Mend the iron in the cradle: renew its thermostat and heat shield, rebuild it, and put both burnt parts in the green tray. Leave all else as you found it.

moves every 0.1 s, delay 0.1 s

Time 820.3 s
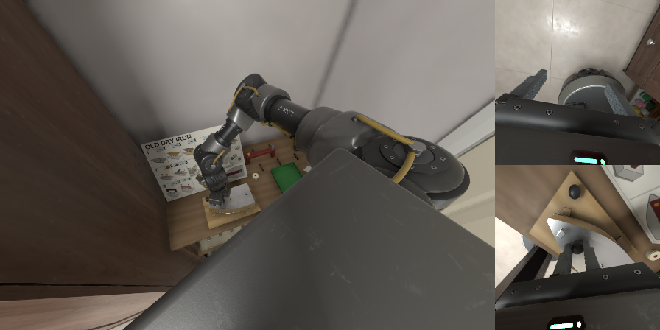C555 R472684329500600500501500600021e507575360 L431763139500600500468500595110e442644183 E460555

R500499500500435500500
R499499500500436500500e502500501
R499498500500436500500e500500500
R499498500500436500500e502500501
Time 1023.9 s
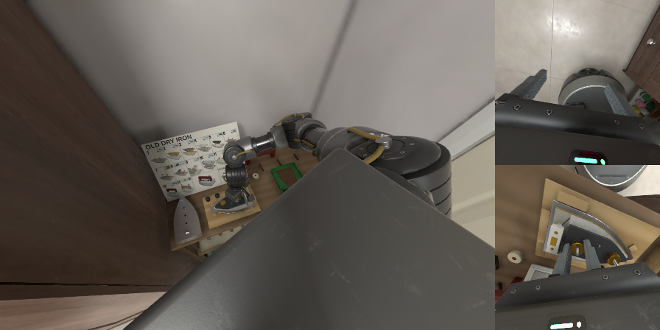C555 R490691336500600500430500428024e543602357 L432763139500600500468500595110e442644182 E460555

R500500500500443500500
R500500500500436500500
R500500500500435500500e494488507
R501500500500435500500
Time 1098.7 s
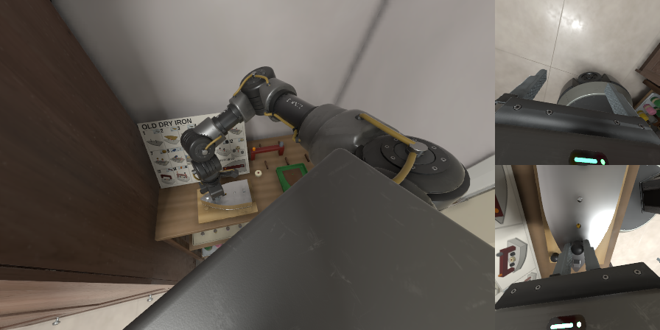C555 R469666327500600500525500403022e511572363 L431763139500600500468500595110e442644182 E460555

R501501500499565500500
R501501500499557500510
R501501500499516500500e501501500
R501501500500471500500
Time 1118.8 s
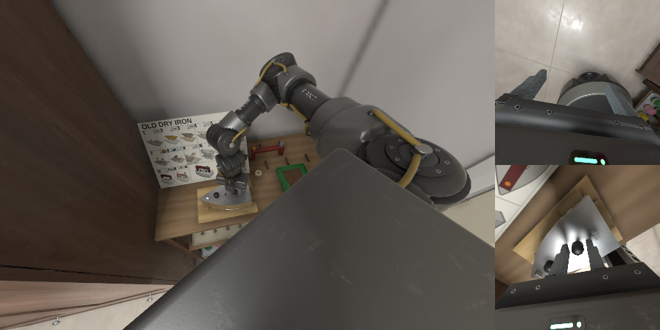C555 R487665331500600500600500498032e524564369 L431763139500600500468500595110e442644182 E460555

R500500500500436500500
R500500500499436500500
R500499500500435500500e496493500
R500499500500435500500
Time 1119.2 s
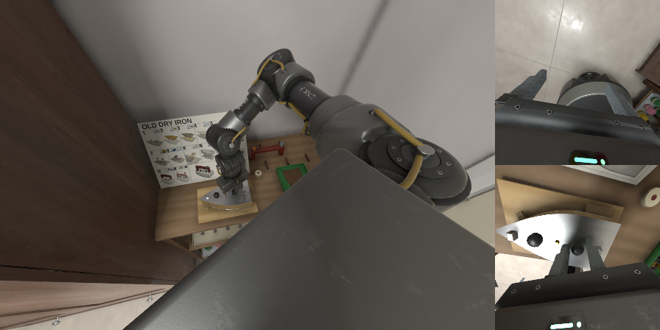C555 R487665331500600500566500575032e523562369 L432763139500600500468500595110e442644182 E460555

R500500499500435500500e493492499
R501500499500436500500
R500500500499436500500
R500500500499435500500e502502500
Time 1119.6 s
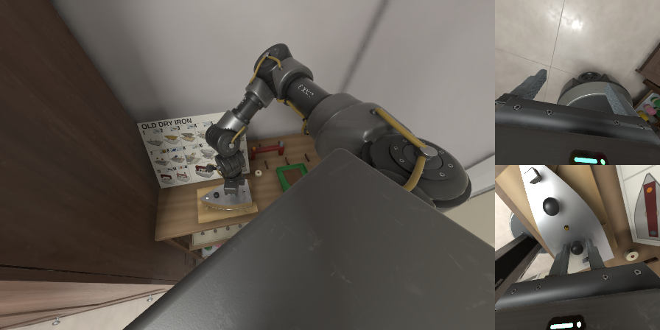C555 R487664331500600500485500599032e521559368 L432763139500600500468500595110e442644182 E460555

R500500500500435500500
R501500500500436501500
R500500500500436500500
R500500500500436500500
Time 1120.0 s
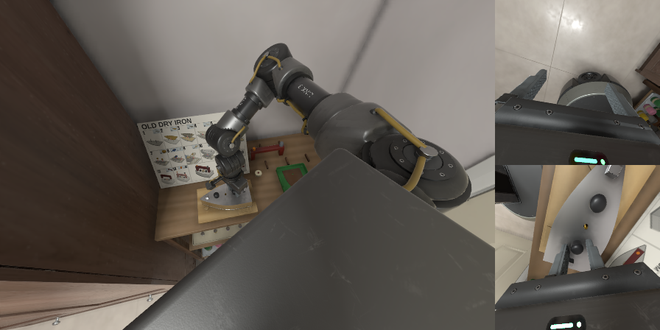C555 R487665331500600500414500551032e521560368 L431763139500600500468500595110e442644182 E460555

R500500500500435500500
R500500500500443500485e496493500
R500500500500484500500
R500499500500530500500
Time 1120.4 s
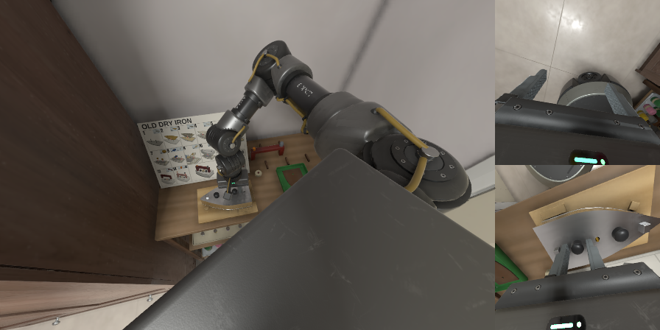C555 R487665331500600500403500475032e519558368 L431763139500600500468500595110e442644181 E460555

R501500500499558500500
R500500500500564500500e504505501
R500500500500564500500
R500500500500564500500
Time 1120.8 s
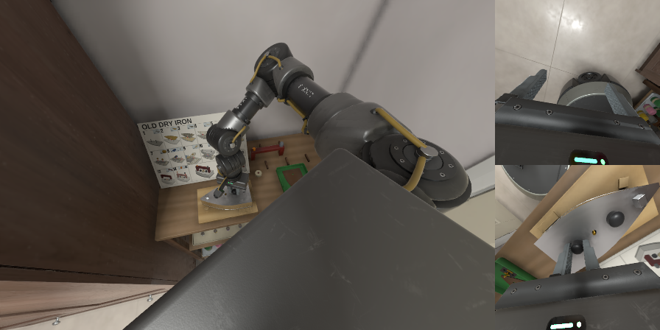C555 R487665331500600500411500546021e521560368 L431763139500600500468500595110e442644181 E460555

R499500500500565500500
R499500500500564500500e502504500
R499500500500565500500
R499500500500565500500
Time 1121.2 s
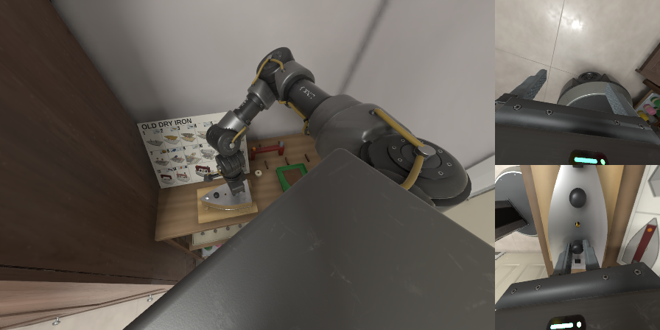C555 R487665331500600500478500598021e523563369 L431763139500600500468500595110e442644182 E460555

R499500501500564500500
R499500501500564500500
R499500501500565500500e502505499
R499500501500565500500
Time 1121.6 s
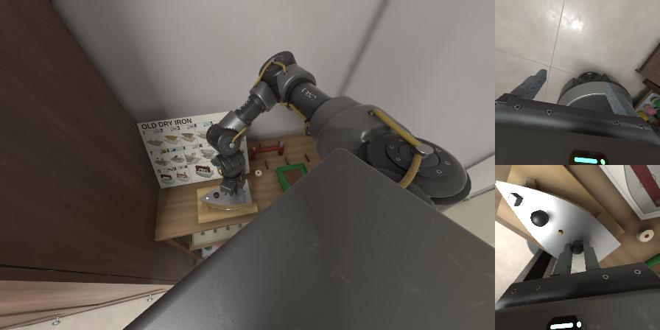C555 R487665331500600500561500579021e525566369 L431763139500600500468500595110e442644182 E460555

R499500501500565500500
R500500501500565500500
R500500502500565499500e502504500
R500500502500564499500
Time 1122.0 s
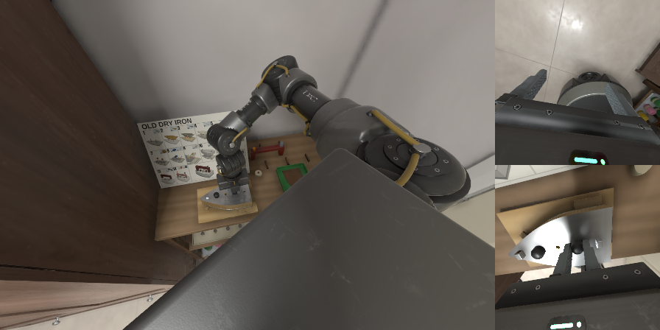C555 R487665331500600500600500504021e527568369 L431763139500600500468500595110e442644182 E460555

R500500502500565499500
R500500502500564499500
R500500501500564499500e501504499
R500500501500564499500
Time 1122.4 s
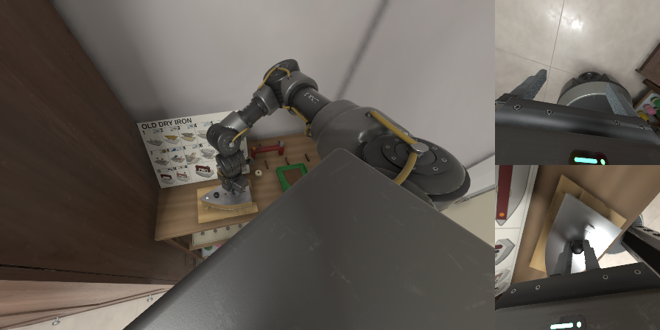C555 R487665331500600499567500426021e528570368 L431763139500600500468500595110e442644182 E460555

R501500501500565499500
R501500501500565499500e502503500
R501500501500565500500
R501500501500561500500
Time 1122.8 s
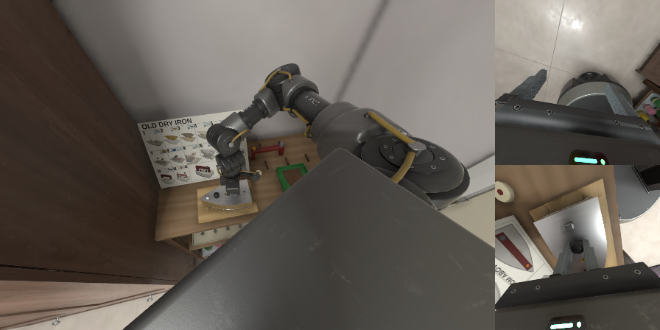C555 R487665331500600500486500401021e529572368 L432763139500600500468500595110e442644182 E460555

R501500501500541500500
hold
hold
hold
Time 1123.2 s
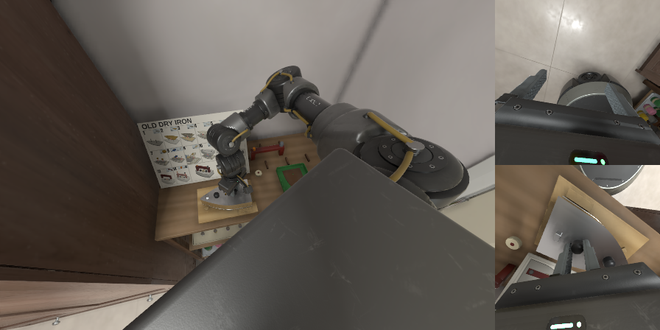C555 R487665331500600500442500418021e530573368 L432763139500600500468500595110e442644182 E460555

R501500500500476500510
R501500500500451500500e496494500
R501500500500436500500
R499500500500434500500
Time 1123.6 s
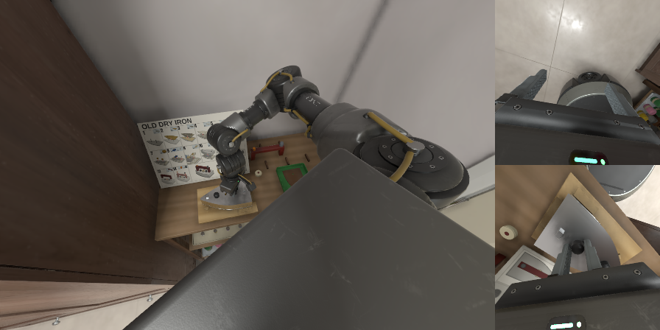C555 R488665331500600500479500402031e529572368 L431763139500600500468500595110e442644181 E460555

R500500500500435500500
R500500500500436500500e496493501
R500500500500436500500
R500500500500436500500
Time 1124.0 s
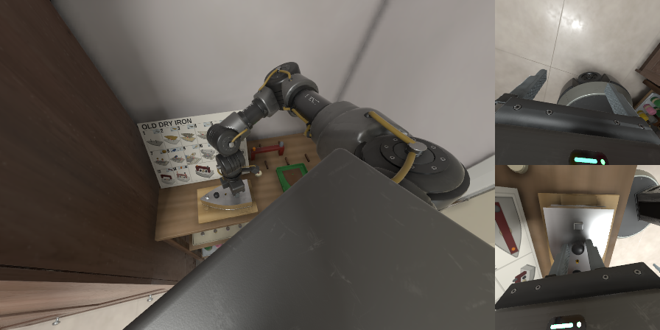C555 R487665331500600500562500422031e527569368 L431763139500600500468500595110e442644182 E460555

R500500500500435500500
R500500500500435500500e496493501
R500500500500435501500
R500499500500435501500
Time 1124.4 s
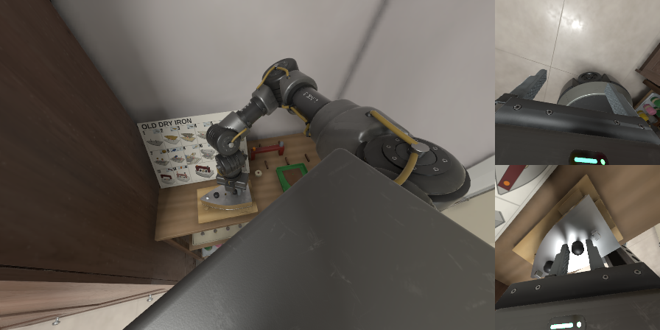C555 R487665331501600500600499498031e526567369 L431763139500600500468500595110e442644182 E460555

R500500500500436500500e496492501
R500500500500436500500
R500500500500436500500
R500499500500435500500
